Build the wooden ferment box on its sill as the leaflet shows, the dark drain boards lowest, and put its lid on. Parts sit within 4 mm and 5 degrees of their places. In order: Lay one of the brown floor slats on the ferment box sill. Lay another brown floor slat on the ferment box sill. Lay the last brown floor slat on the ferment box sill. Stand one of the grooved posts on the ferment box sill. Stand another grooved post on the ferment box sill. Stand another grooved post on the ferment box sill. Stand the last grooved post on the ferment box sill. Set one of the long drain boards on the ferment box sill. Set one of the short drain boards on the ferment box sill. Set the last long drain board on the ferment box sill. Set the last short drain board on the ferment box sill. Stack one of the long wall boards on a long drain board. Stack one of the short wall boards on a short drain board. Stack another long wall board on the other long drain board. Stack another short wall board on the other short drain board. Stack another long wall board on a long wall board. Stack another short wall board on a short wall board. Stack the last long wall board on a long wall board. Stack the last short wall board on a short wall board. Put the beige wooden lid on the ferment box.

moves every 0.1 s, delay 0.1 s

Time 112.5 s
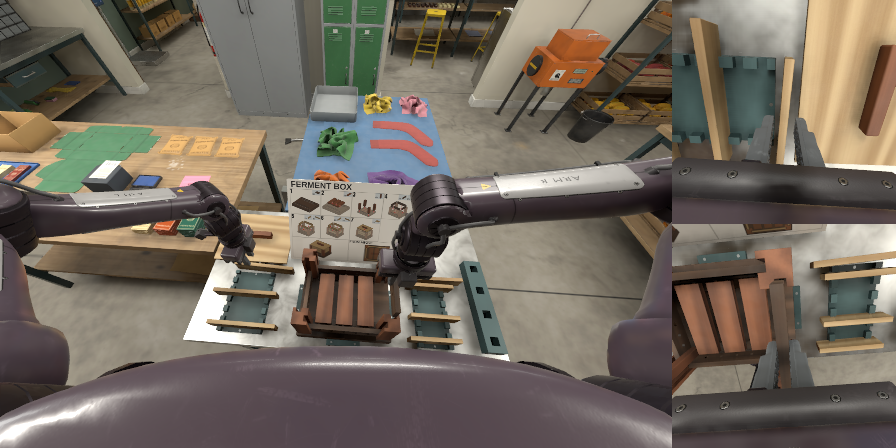C555 R540640300499600500600501493011e608544292 L431672331500600500512500599022e392557286 E500555

hold
L501499499
R502500498 L502499499
L502499499
hold
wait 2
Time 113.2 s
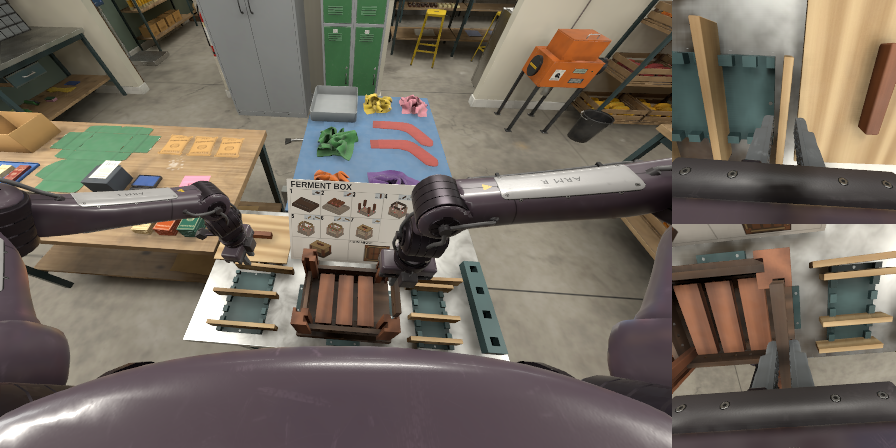C555 R540640300499600500600501493011e608544291 L431672331500600500512500599022e392557286 E500555

R501503499499500499500 L500502499
R501507499 L501505499
R500514499 L501507499
R500521499 L500507499
R501531499 L500510499
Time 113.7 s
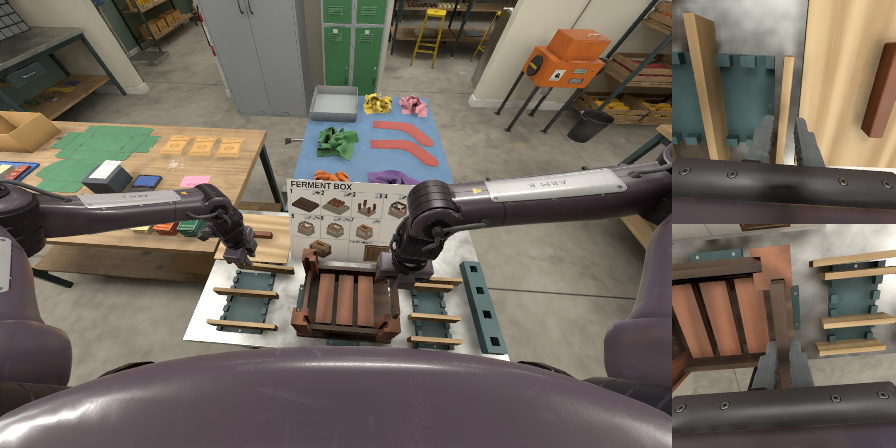C555 R540645300500600499600500493011e607546293 L431675331500600500512500599022e393558287 E500555

R501539499 L501514499
R500542499e492522506 L501515498
R500542498e491520506 L500514499
R501538498 L500511499
R501533499 L500508499
